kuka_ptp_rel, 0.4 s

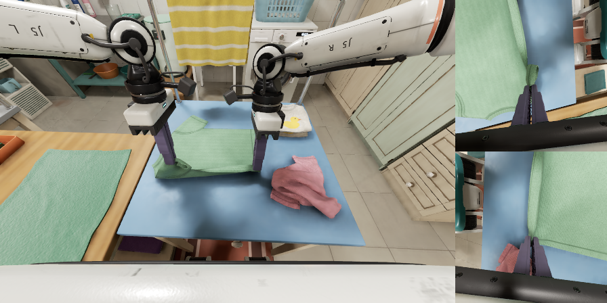R joints 115 19 -123 93 -48 76 -31, 388 -86 855, -32 1 -95, 95 -3 -32, 5. L joints 119 35 -117 106 -58 81 -32, 384 157 891, -21 0 -98, -98 4 21, 3. Torso joints 267. Base. Head 0 52. Camera 145 0 1229, 61 0 -79, 0 -100 0

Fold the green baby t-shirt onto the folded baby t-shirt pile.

R: PTP_REL {A1 -4.69, A2 -2.71, A3 0.89, A4 -11.06, A5 3.89, A6 7.76, A7 -6.00}
R: GRIP(6.8)
L: PTP_REL {A1 -5.30, A2 -5.85, A3 0.89, A4 -15.82, A5 2.34, A6 5.56, A7 -8.44}
L: GRIP(0.0)
